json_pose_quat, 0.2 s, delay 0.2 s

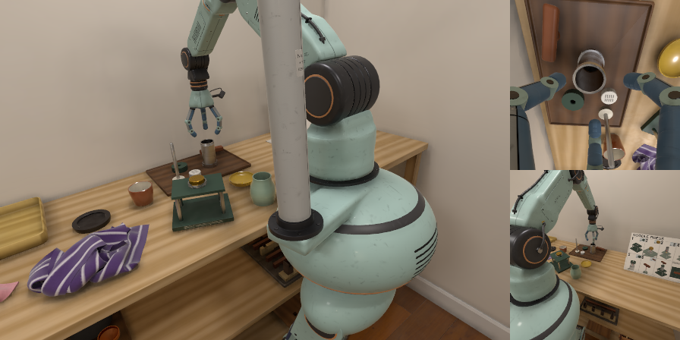R 582 -79 956, 0 0 -100, -81 58 0, 77, tips 0 -47 147, 40 23 147, -40 23 146. Base. Camera -321 527 1300, 66 -61 -44, -70 -71 -7
{"arm": {"position": [0.582, -0.079, 0.956], "rotation": [0.002, -0.456, 0.890, 0.001], "gripper": 0.077, "thumb": [0.000, -0.047, 0.147], "index": [0.040, 0.023, 0.147], "middle": [-0.040, 0.023, 0.146]}, "base": [0.000, 0.000, 0.000]}

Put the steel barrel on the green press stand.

{"arm": {"position": [0.592, -0.087, 0.951], "rotation": [0.003, -0.457, 0.889, -0.003], "index": [0.040, 0.024, 0.147]}}
